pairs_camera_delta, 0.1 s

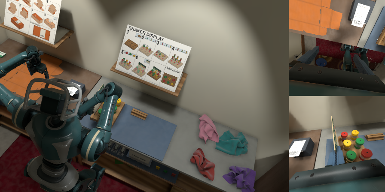R -352 52 1723, 32 -30 90, 93 28 -24, 2. L -677 -124 1643, -12 63 77, 91 37 -16, 110. Base. Camera 1566, 12 -63 -77

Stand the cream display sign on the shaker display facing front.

R: position x=+0 y=+0 z=+0 rotation rx=+0.1 ry=+0.0 rz=+0.0 grip=-2 | L: position x=+0 y=+0 z=+0 | base forward=+0 left=+0 turn_left=+0.0
